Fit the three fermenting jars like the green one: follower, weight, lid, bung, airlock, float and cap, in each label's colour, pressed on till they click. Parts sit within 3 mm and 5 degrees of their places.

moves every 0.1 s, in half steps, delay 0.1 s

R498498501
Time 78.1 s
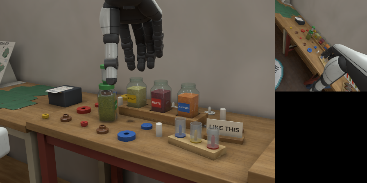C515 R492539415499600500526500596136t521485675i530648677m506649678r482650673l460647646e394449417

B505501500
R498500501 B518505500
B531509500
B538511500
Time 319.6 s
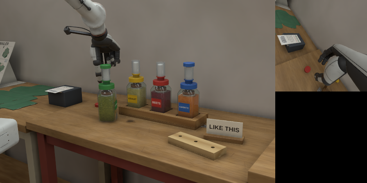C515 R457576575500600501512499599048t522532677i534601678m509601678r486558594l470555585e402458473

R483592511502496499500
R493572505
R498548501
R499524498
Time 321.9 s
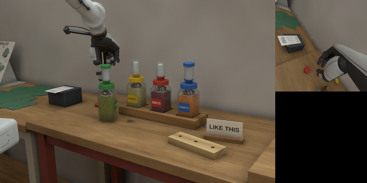C515 R459571574501600502512497599016t522549676i534586678m509586678r486557593l470556584e401457471

R557420455501504502500t499500500i500498500m500499500r500500501l501500500
R563432453501506502500t500501500i500499500m500499500r500501500
R570440448500506500500t500497501i501501501m500500501r500500502
R575448446500506500500t500499500i500501500
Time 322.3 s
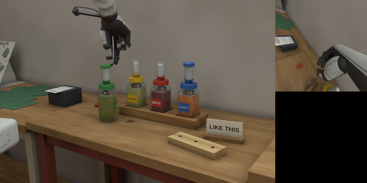C515 R472555565501600504516496599013t521550676i533584678m509584678r486557593l470556584e400454464

R578452443500506500500t500504499i500498499m500498499r500500498l500500498
R580460442500506500500t500501500i500499500m500499500r499500500l500499500
R580468442501506497500t500504499i500498500m500498499r500500498l500500499
R583474439501506497500t500506499i499497500m500497499r500500496l500501496
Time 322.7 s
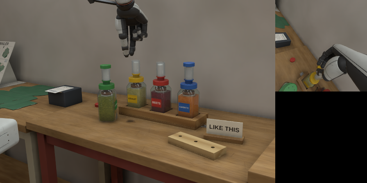C515 R490545553501600505521495598011t522551676i534584677m509583677r486557593l470555584e404454461

R583478439500506500500t500498501i500500501m500501500r500500501l500500501
R581482439500506500500m500502501
R585486438499506498500r500500503l500500503
R585492438501506497500i500501500r500501501l501500501
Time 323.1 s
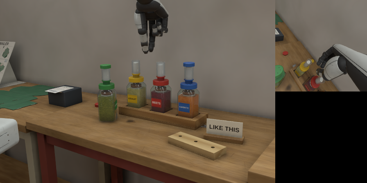C515 R509541539501600506525494597012t522550676i534583679m509584678r486557593l469555584e411457459

R583496439502506499500
R585502438502506499500
R582506441501508497500
R573512445501508497500
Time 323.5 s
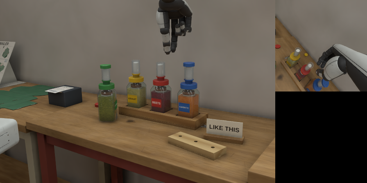C515 R528541525502600507529493595014t521549677i533584678m509584678r486557594l470556585e423463457

R563514453501506497500
R545516467501506497500
R528514478
R511512489
